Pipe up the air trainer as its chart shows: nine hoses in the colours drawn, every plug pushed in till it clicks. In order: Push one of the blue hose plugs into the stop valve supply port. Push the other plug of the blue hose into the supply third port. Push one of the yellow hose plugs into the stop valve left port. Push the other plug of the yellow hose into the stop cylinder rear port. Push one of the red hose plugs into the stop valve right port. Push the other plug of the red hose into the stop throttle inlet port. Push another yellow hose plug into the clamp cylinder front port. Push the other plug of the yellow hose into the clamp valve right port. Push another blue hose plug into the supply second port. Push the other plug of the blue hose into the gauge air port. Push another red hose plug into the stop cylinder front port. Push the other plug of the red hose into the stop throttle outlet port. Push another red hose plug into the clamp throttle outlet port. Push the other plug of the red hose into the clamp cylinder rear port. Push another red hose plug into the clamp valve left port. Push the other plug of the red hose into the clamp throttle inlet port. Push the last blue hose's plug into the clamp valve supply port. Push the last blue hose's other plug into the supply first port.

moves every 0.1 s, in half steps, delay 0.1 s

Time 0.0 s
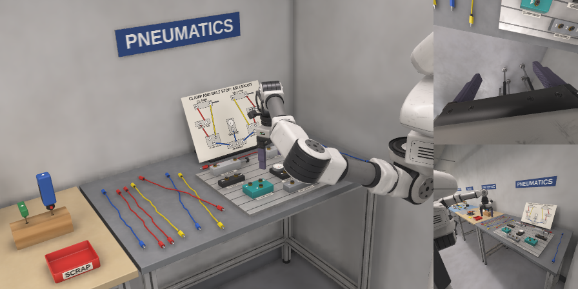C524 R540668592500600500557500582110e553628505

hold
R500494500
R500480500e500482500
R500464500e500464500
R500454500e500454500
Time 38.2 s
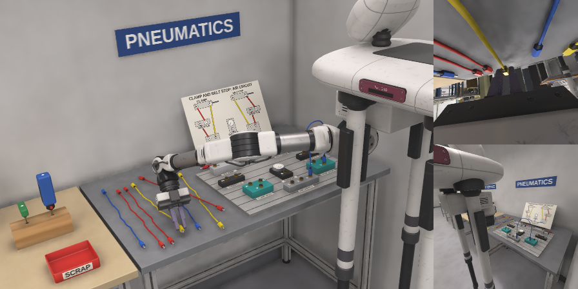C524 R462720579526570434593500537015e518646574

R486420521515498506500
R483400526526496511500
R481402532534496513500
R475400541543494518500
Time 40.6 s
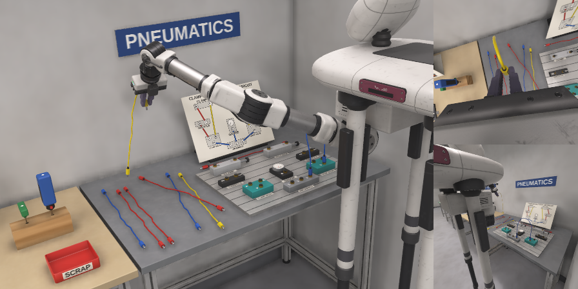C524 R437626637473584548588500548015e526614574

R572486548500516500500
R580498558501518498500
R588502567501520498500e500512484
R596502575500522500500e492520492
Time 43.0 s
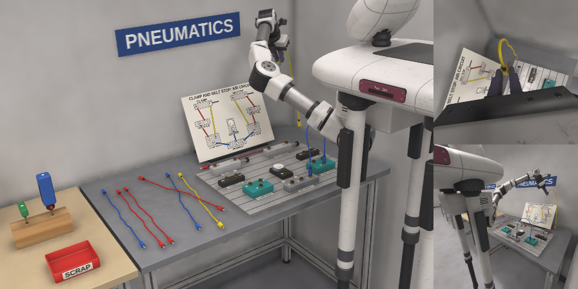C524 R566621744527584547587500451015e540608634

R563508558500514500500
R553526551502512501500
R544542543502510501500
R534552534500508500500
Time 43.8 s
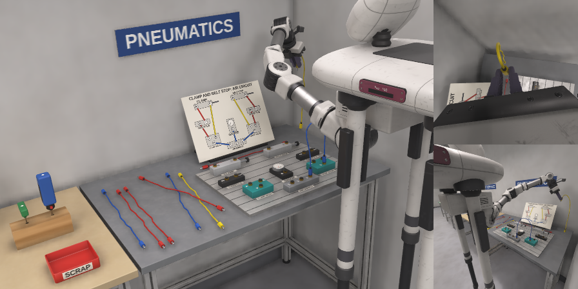C524 R585634762534584542578500438015e551615654

hold
hold
R507522475500502500500
R510542447
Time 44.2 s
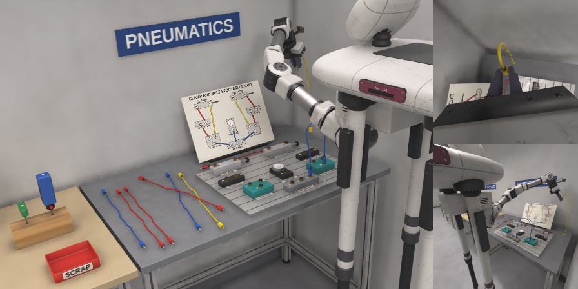C524 R585634763534584543578500438015e551615654

R508554415e424516426
R507558394
R508564386501506498500
R506570386501514496500
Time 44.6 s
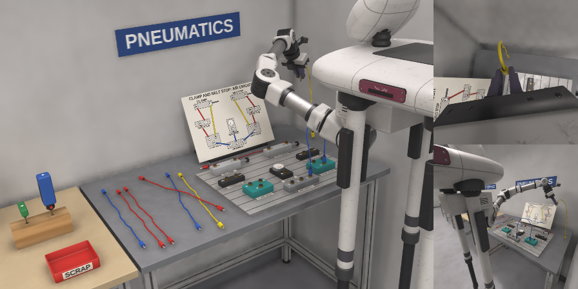C524 R588646744534584543578501437015e534619634

R505576388503522495500
R507582388506530491500
R507584388507536489500e447600420
R507584390505542489500
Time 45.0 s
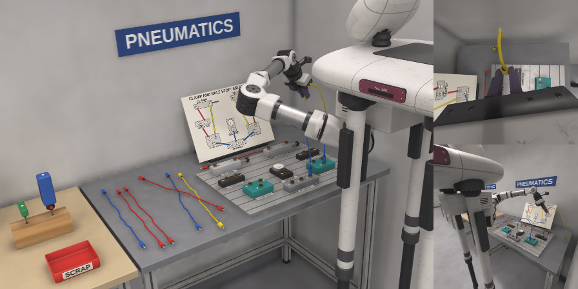C524 R589660723542581541569501427015e524627620

R507588394506544487500
R508594399506546487500
R507606405505544489500
R504614414503540488500
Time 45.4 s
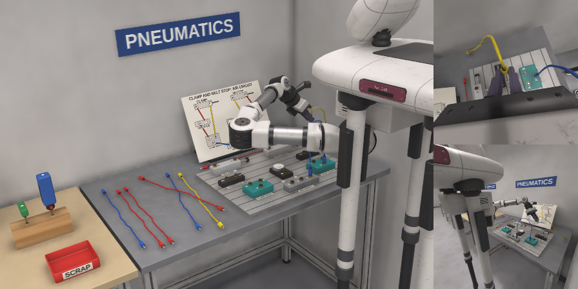C524 R590681699561574527540500408015e517657600

R505604435502532492500e510590463
R503584457501526496500
R502560478501516498500
R499540489500508500500
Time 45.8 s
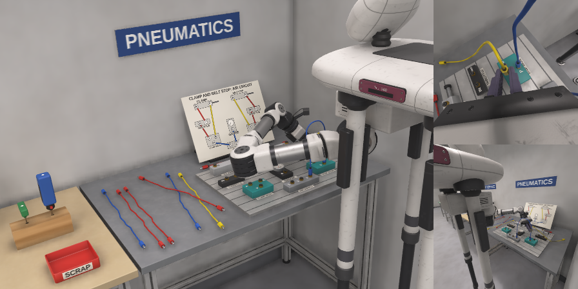C524 R591700687569571514520500402015e518670595

R499520496
R501506498
hold
hold
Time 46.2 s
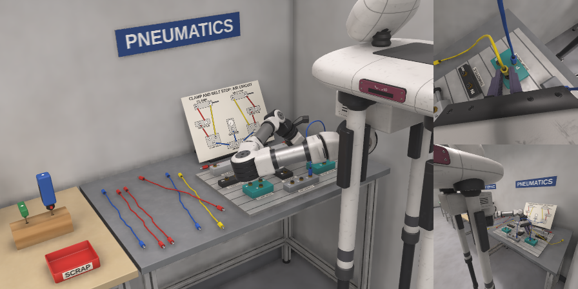C524 R591706685570570512516500401015e519673594

hold
R498506501
R493514502
R496518501
R498518499
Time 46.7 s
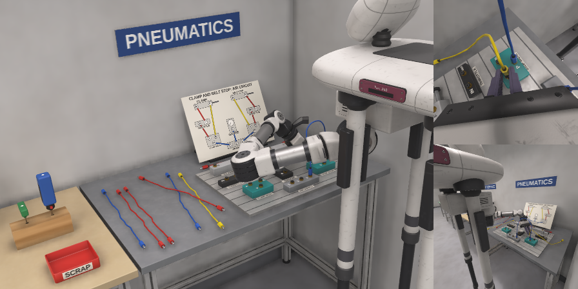C524 R591707686570570512516500401015e519673594

R500516500
R500514500
hold
hold
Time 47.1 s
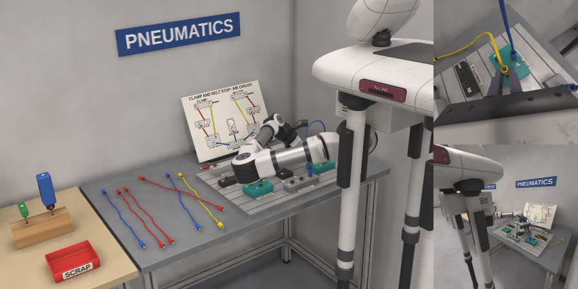C524 R590710686570570512517501401015e519675593

hold
R502510501
R502514501
R502516501
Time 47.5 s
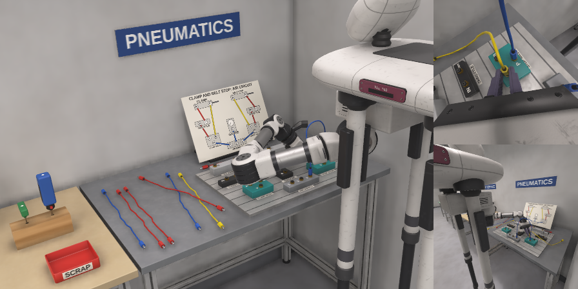C524 R590711686570570512517501401015e520675593

R502522501
R502528501
R502528501
R502518501
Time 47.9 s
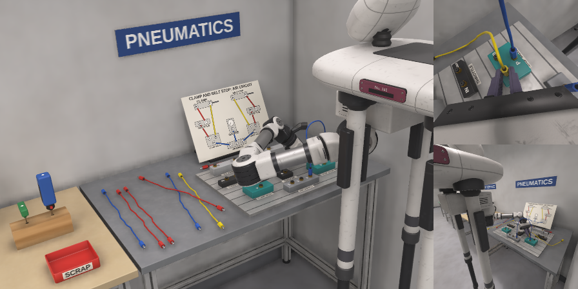C524 R590712686571569513517501401015e520676593

R502510501
R502502501
R502498501
R502496501
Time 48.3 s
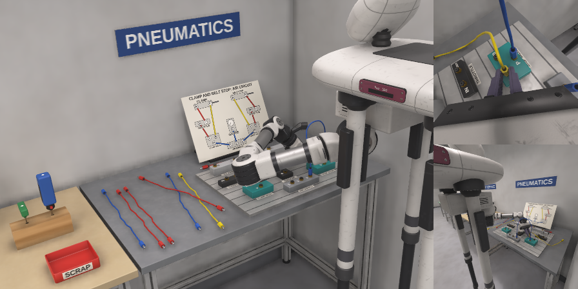C524 R590712686570570512517500401015e520676593

hold
hold
R500498500501500498517
R500500500499500498500
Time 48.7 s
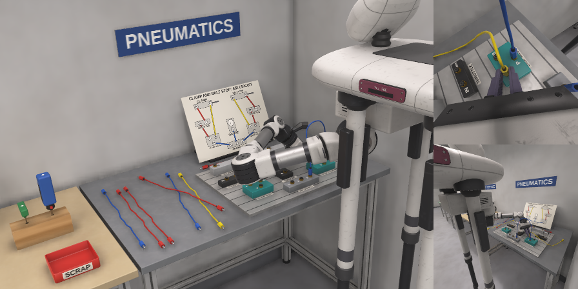C524 R590712686570571512516500401015e520675594

hold
hold
R496494499
R490490497
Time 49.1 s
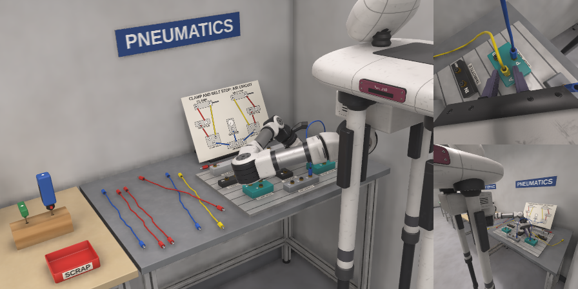C524 R590712686570570511516499401032e520675594

R482480499499502502500e497494495
R478472505500504506500
R480462520498512514500
R486456536498522524500
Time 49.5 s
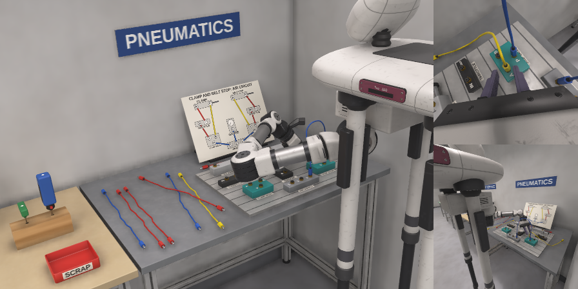C524 R586706687567574508513500401032e519670597

R500452556499532535500
R513454574501540544500
R527460594506546553500
R536468607511552559500
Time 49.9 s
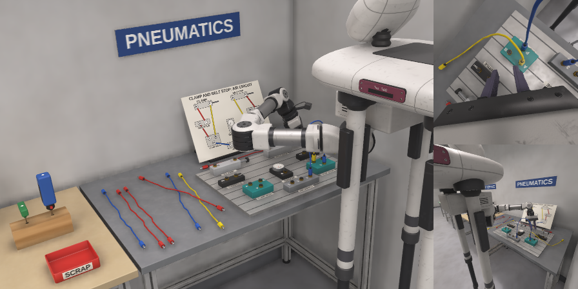C524 R588696702542591493484500401032e523650626

R540478614518554558500
R542490615524554558500
R540502614531554556500
R538510614536556553500
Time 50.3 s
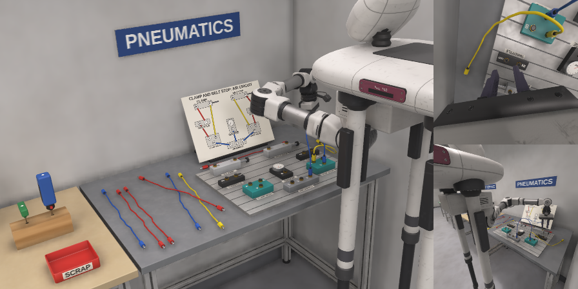C524 R596693723504600498451500413032e538637649

R537524611541556548500
R534538604546554543500
R531556595550552538500
R527568584549550532500
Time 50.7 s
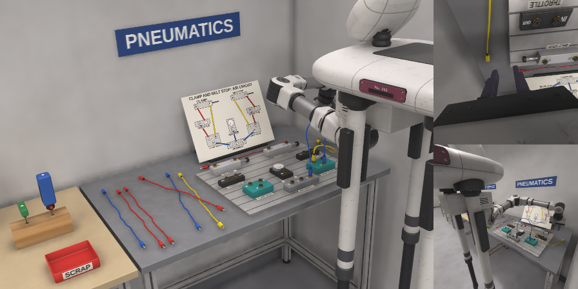C524 R604698746476592531421500438032e554632663

R524572566541544523500
R520570551535536516500
R514560533525526509500
R508550517515516504500
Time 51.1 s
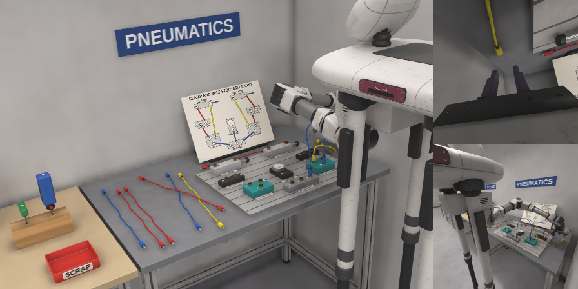C524 R609713761476573563406499465032e558640667

R502534507508508502500
R499522502
hold
hold
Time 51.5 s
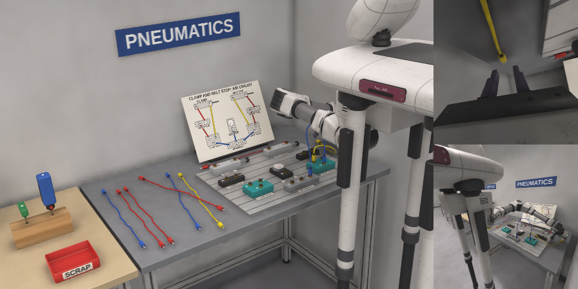C524 R609718762477571567405500468032e558643668

R499502498
hold
hold
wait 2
R499508502501500498500
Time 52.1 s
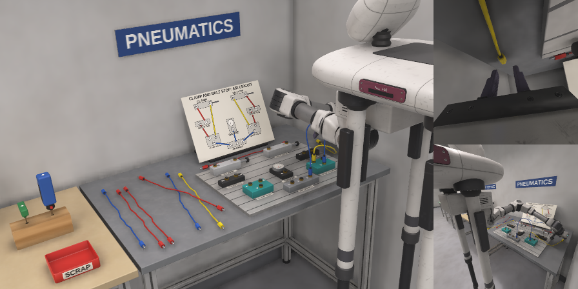C524 R609718761477571567405500468032e558643668

R501516502
R501522504500498500500
R503524505
R501524502
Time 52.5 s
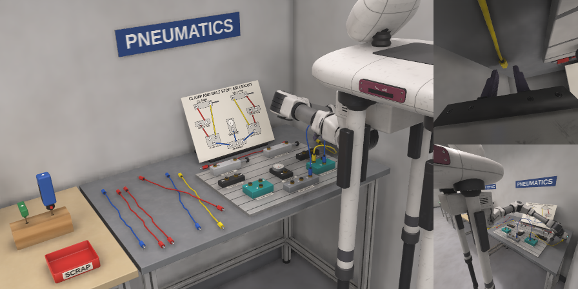C524 R609722762477571567405500467032e559646668

R500520500
R500514500
R502510501
hold
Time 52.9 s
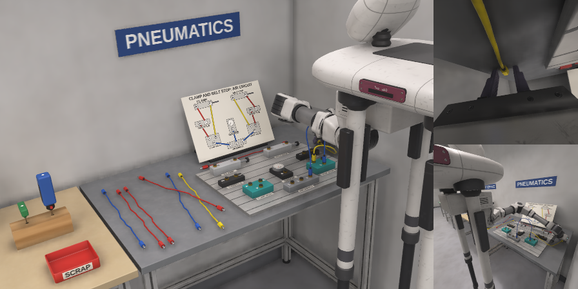C524 R609725762477571567405500467032e559649669

hold
R500502500501500498468
R500500500
hold
R500500500500500500500
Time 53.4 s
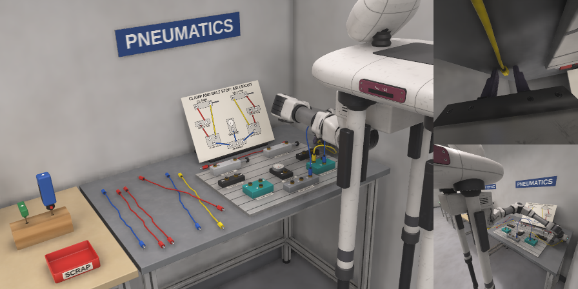C524 R609725762477571567406501467028e559649669

hold
hold
R502494501
R500486500
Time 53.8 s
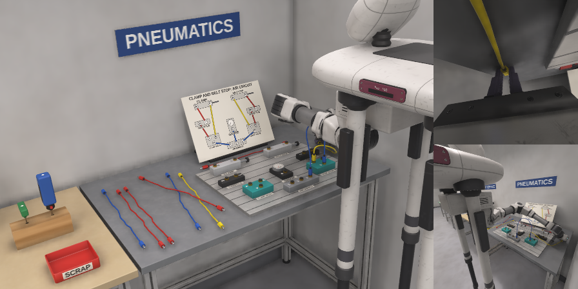C524 R609725762477571567406501467015e559649669

R500476500
R500474500
R500482500
hold
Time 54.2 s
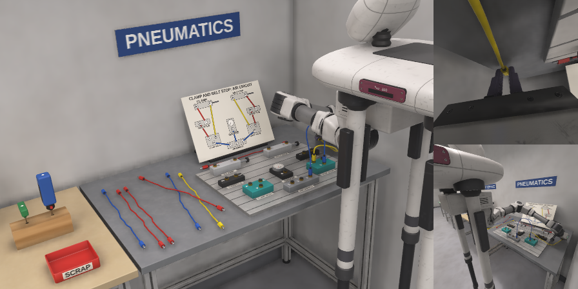C524 R609721762477571567406501467015e559646668

hold
R500500500
R500498500
R500492500
R498486499498498499500
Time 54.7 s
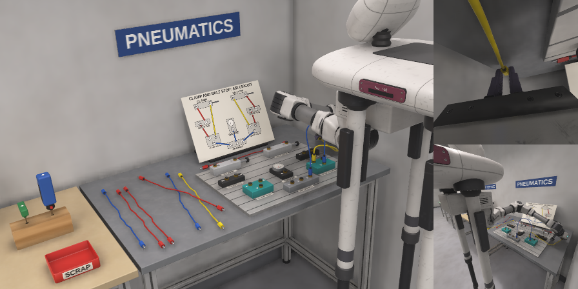C524 R609720762477571567406501467015e559646668

R491472495492494498500
R480460490485488494500
R465446482476480489500
R453438473465472484500
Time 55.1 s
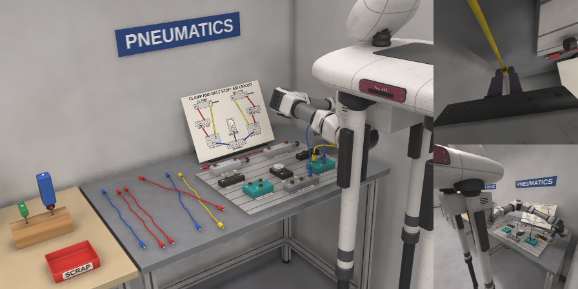C524 R605712760475578557409501459015e557641667

R439438463455462476500
R427444456449456468500
R416458449448454461500
R412470443450452456500
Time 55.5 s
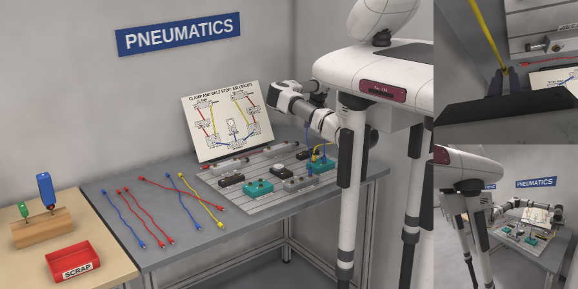C524 R591700751484597520425501434015e552636662

R406484440453452450500
R402494439456452447500
R399502438462450442500
R401502438468450440500
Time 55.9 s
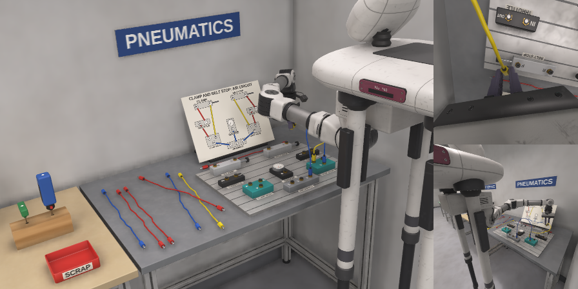C524 R571698738521597490453501411015e542644655

R406504442474454441500
R415508446480460445500
R431516455487466455500
R447520465493474465500
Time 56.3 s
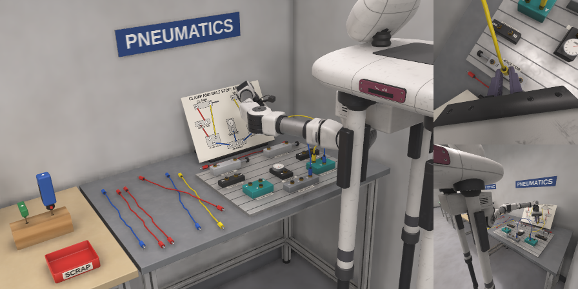C524 R554699727558581489480500402015e535653646

R466522479496484476500
R480524489497490487500
R493520496
R496514499
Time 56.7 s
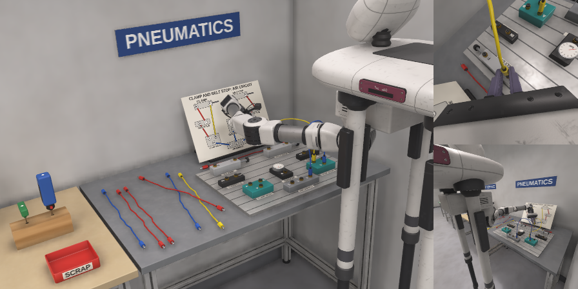C524 R548704723570571494492500400015e531661640

R500508500500500500500
hold
hold
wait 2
R502504501
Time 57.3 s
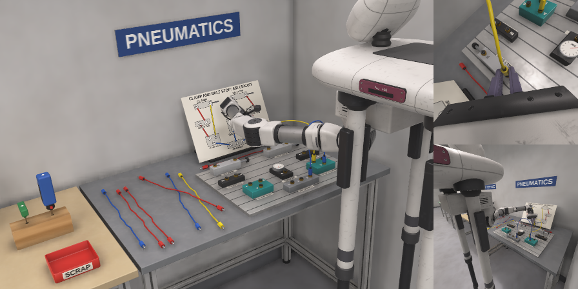C524 R548705723570571494492500400015e531662640

R502508501
R502514501
R500514500
R500514500
